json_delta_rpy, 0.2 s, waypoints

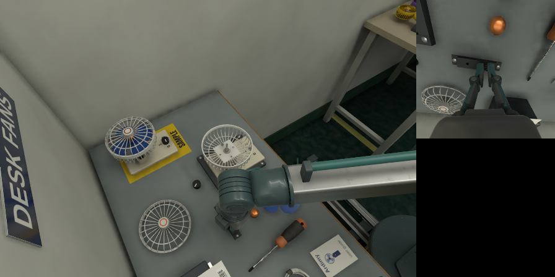R 485 760 830, 0 0 -100, -98 -21 0, 7. Base. Camera 340 892 1518, 51 -27 -82, -52 -85 -4

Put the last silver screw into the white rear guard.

{"arm": {"position": {"x": 0.0, "y": 0.0, "z": 13.0}, "grip": 0.00}, "base": {"forward": 0.2, "left": 0.0, "turn_left": 0.0}}
